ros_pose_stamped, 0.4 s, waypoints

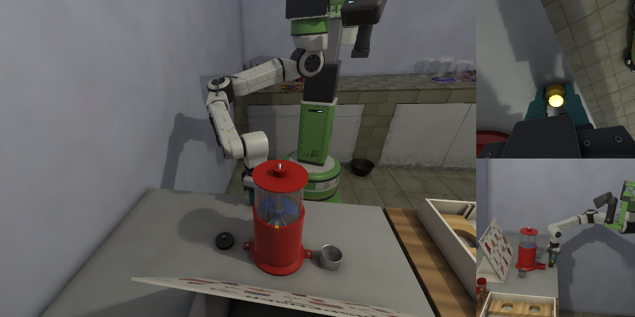R 781 -30 14, -1 0 -100, -100 -3 1, 30. Base. Camera 1300 225 536, -73 -45 -51, -48 87 -7
pose: {position: {x: 0.7806, y: -0.0304, z: 0.0142}, orientation: {x: 0.719, y: -0.695, z: -0.001, w: 0.004}}
gripper: {position: 0.0305}
base: {forward: 0.0000, left: 0.0000, turn_left: 0.000}

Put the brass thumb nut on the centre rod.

pose: {position: {x: 0.7828, y: -0.0282, z: 0.0749}, orientation: {x: 0.753, y: -0.658, z: 0.000, w: 0.005}}
gripper: {position: 0.0000}
base: {forward: 0.0000, left: -0.0001, turn_left: 0.000}
